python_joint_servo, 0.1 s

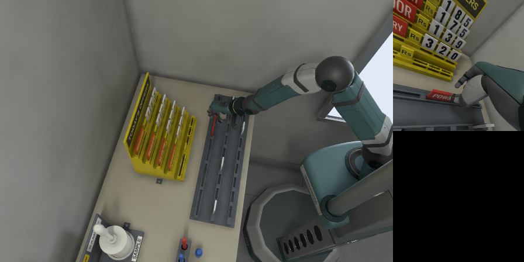R joints -47 42 112 -17 7, 438 433 71, 1 12 -99, 75 66 9, 10, tips 15 29 125, 15 64 125, 6 43 74. Torso joints 703. Base. Camera -200 691 1245, 45 -13 -88, -22 -98 3
arm.servo_j([-0.820, 0.739, 1.962, -0.297, 0.119])
arm.gripper.move(0.010)
arm.move_thumb(0.015, 0.029, 0.125)
arm.move_index(0.015, 0.064, 0.125)
arm.move_middle(0.006, 0.043, 0.074)
torso.move(0.703)
base.move(0.000, 0.000, 0.000)

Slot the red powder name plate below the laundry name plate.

arm.servo_j([-0.818, 0.740, 1.964, -0.296, 0.117])
arm.move_middle(0.006, 0.044, 0.074)
